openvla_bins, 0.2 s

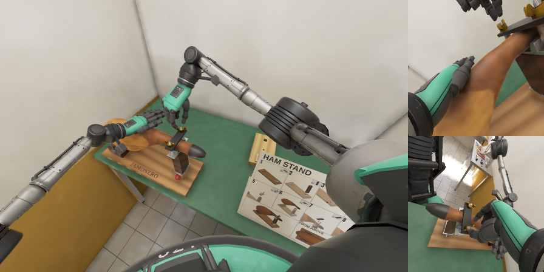R -90 -47 574, -3 68 74, -68 53 -51, 11, tips 15 28 125, 16 65 126, 6 43 74, -10 40 66, -22 39 59. L -227 -13 696, 31 34 89, -57 81 -11, 28, tips 51 -106 74, 27 -144 97, 4 -153 102, -18 -145 98, -40 -123 86. Base. Head -16 48. Camera 725, 0 -67 -74

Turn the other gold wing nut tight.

129 128 128 128 120 116 29 128 128 128 128 128 128 128 128 128 128 128 128 128 128 128 128 128 128 128 128 128 75 128 128 128 128 128 128 128 128 128 128 128 128 128 128 128 128 128 128 128 128
